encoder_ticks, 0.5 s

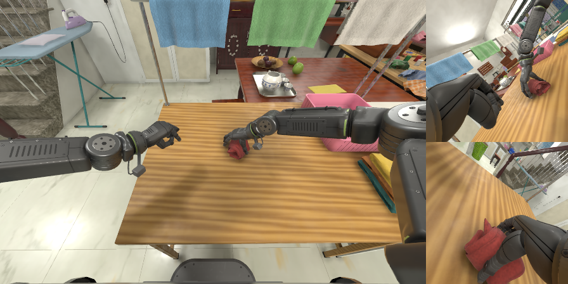R joints 95 37 -120 91 104 -26 -16, 553 -95 795, 0 0 -100, 49 87 0, 81, tips 12 -10 103, 18 89 104, 4 90 105, -10 90 102, -24 88 86. L joints 109 67 -129 132 161 18 -73, 477 116 932, 41 -42 -81, -57 57 -59, 0, tips 17 -37 68, 15 -41 105, 5 -37 62, -9 -34 56, -19 -32 50. Torso joints 637. Base. Head 0 48. Camera 132 1 1305, 67 0 -75, 0 -100 0
3127,2468,684,3086,3232,1747,1865,81,12,-10,103,18,89,104,4,90,105,-10,90,102,-24,88,86,3289,2809,581,3545,3878,2254,1213,0,17,-37,68,15,-41,105,5,-37,62,-9,-34,56,-19,-32,50,637,0,0,2048,2048,2595

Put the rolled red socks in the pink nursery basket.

3127,2468,684,3086,3233,1747,1864,50,13,3,104,18,62,105,4,66,105,-10,66,102,-23,71,92,3289,2809,581,3545,3878,2254,1213,0,17,-37,67,15,-41,105,5,-37,63,-9,-33,56,-19,-32,50,637,0,0,2048,2048,2595
